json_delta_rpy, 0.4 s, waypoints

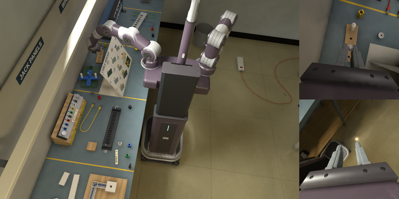R 305 -186 193, 34 37 -87, 73 -68 -1, 36. L 354 658 109, 53 3 -85, 3 -100 -2, 14. Base. Camera -1091 140 1553, 57 1 -82, 11 -99 6

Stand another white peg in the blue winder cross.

{"right": {"position": {"x": -0.4, "y": 0.3, "z": 0.3}}, "left": {"position": {"x": -118.1, "y": 12.2, "z": 17.9}, "rotation": {"roll": -0.7, "pitch": -1.0, "yaw": 9.4}, "grip": 0.00}, "base": {"forward": -0.1, "left": -0.2, "turn_left": 0.0}}
